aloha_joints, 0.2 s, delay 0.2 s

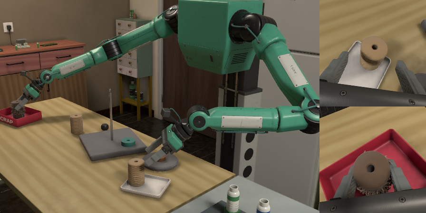R joints 48 50 -54 46 -102 24 -8, 783 -642 71, 76 -8 -65, -11 -99 -1, 51. L joints 13 53 -31 112 -131 41 3, 585 267 109, 63 -43 -64, -56 -83 1, 82. Torso joints 732. Base. Camera 1204 1216 659, -54 -78 -32, -82 57 0
[0.219, 0.920, -0.545, 1.949, -2.287, 0.714, 0.057, 0.75, 0.837, 0.876, -0.947, 0.801, -1.787, 0.418, -0.147, 0.46, 0.732, 0.000, 0.000, 0.000]

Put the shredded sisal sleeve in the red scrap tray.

[0.221, 0.918, -0.546, 1.948, -2.287, 0.716, 0.057, 0.75, 0.834, 0.849, -0.940, 0.757, -1.756, 0.403, -0.199, 0.44, 0.732, 0.000, 0.000, 0.000]
